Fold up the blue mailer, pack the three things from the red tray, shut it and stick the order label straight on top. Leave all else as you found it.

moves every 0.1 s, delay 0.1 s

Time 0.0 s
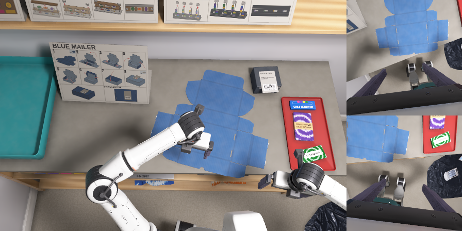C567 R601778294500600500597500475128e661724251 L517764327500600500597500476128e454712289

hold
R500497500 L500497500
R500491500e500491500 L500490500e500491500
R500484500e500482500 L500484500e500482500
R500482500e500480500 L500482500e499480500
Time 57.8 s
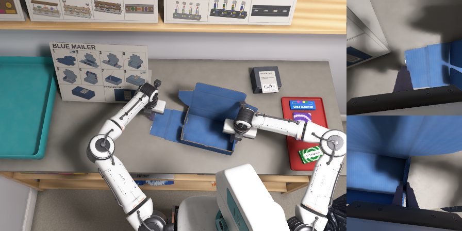C567 R573822356503600500597497474009e636733325 L481830387500600500597500475000e443745325

L509477500e503486498
L513475499
L520482497
L528494496
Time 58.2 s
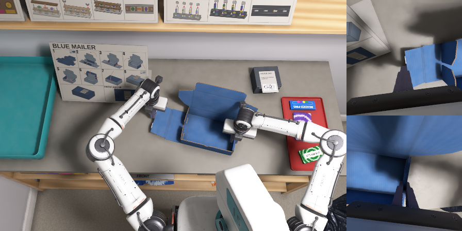C567 R573822356503600500597497474009e636733325 L484819386499600500597501475000e445739324

L532505495
L536514494
L527519495
L518516497e507501505
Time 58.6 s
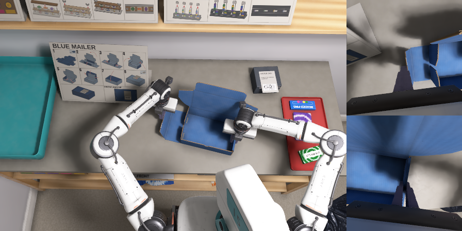C567 R573822356503600500597497474009e636733325 L494819383499600500597501475000e448739326

L507516499
L497517502
L492519503
L494519503
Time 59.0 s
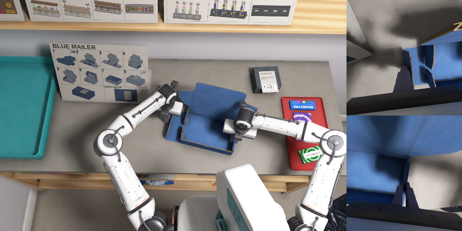C567 R573822356503600500597497474009e636733325 L498825382500600500597500475000e450741328

L499514502
L505508500
L507501500
L505496500
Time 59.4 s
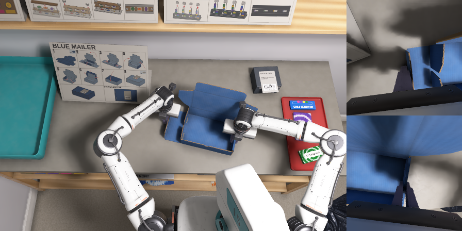C567 R573822356503600500597497474009e636733325 L497830383500600500597500475000e449743328

L505491500500500500500
L505487500
L508484499
L511483499
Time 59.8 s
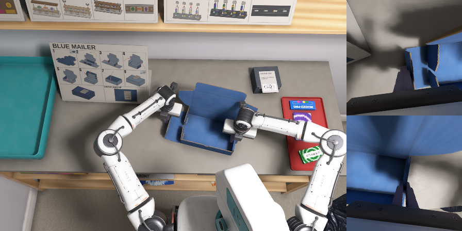C567 R573822356503600500597497474009e636733325 L498827382499600500597501475000e450742328

L514481498e506488500
L517479497
L516477498499500499510
L511475499
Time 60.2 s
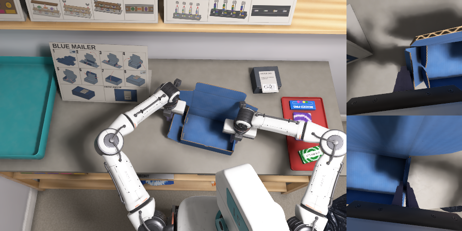C567 R573822356503600500597497474009e636733325 L503817381499600500597501475000e453736328

L506475501500500499536
L506478501
L510485498500500500540
L516493494500500500540e508491501
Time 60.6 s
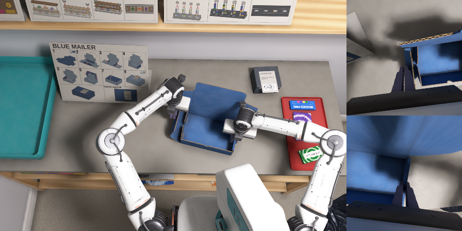C567 R573822356503600500597497474009e636733325 L506807380500600500597500475014e453733327

L519499490499500500535
L519502486
L517507485
L512516490
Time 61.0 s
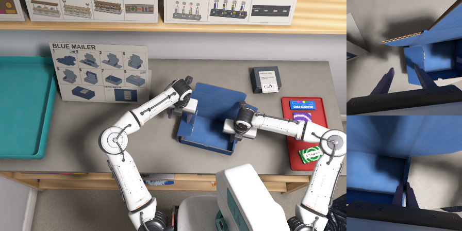C567 R573822356503600500597497474009e636733325 L513805375500600500597500475071e456730327

L507521495499500500494
L505522498
L507518498500500500482
L512512498
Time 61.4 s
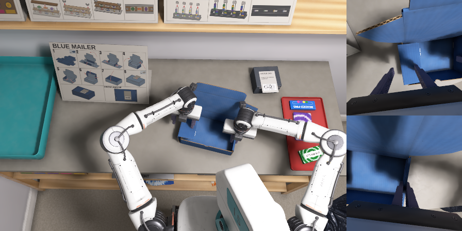C567 R573822356503600500597497474009e636733325 L517812372500600500597500475071e457733329

L513508499499501500478e510499504
L511508499
L507510500500500500490
L503512501
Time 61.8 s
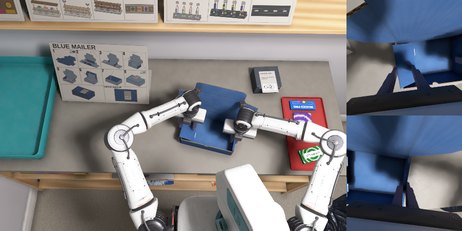C567 R573822356503600500597497474009e636733325 L522816370500600500597500474049e460733330

L501515501499500500489
L498516501
L500517501499500498490
L498516501500500498490
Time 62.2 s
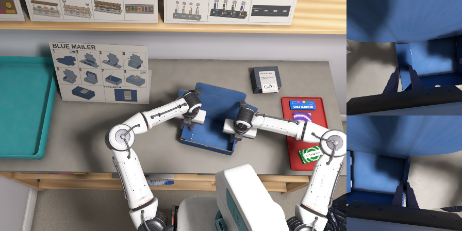C567 R573822356503600500597497474009e636733325 L521819371498600500597501475030e461735331

L499515501499500499490
L497514501499500500490
L497512501499500499491
L497510501499500500492
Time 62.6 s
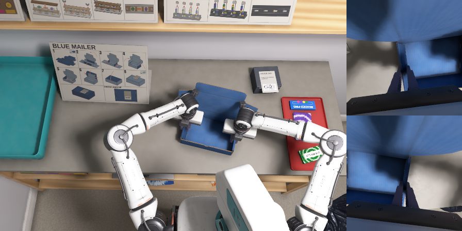C567 R573822356503600500597497474009e636733325 L519822371500600500597501475015e459736331

L498508501499500500494
L499507501499500500495
L499507501
hold
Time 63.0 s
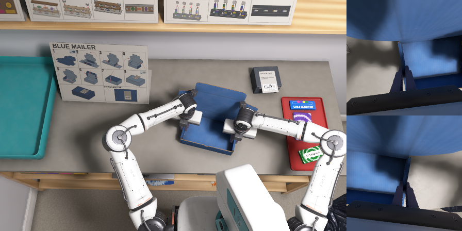C567 R573822356503600500597497474009e636733325 L518823371501600500597499475008e458737331

L499510501
L499514501
L499515501
L499516501
